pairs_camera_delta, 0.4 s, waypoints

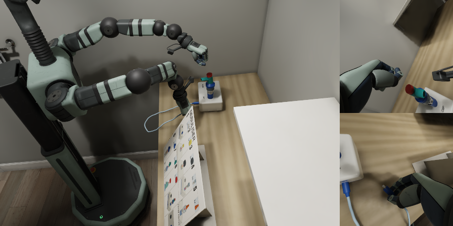R 82 -9 1240, 0 28 96, 45 86 -25, 7, tips 13 28 104, 20 49 105, 5 47 105, -8 34 49. L 156 -222 1154, 37 75 55, -81 -4 59, 0, tips 29 -55 86, 17 -35 53, 5 -33 54, -8 -32 50. Base. Camera 1755, -12 -70 -70

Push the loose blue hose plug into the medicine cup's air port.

R: position x=-2 y=-42 z=+14 rotation rx=+21.6 ry=+2.7 rz=+11.3 grip=-7 thumb thumb_x=+2 thumb_y=+17 thumb_z=-6 index index_x=-2 index_y=-8 index_z=-3 middle middle_x=+0 middle_y=-8 middle_z=-4 ring ring_x=+0 ring_y=+1 ring_z=-2 | L: position x=+24 y=+45 z=+54 rotation rx=-1.6 ry=+0.3 rz=-4.5 thumb thumb_x=+0 thumb_y=+0 thumb_z=+0 index index_x=+0 index_y=+0 index_z=+0 middle middle_x=+0 middle_y=+0 middle_z=+0 ring ring_x=+0 ring_y=+0 ring_z=+0 | base forward=+0 left=+0 turn_left=+0.0
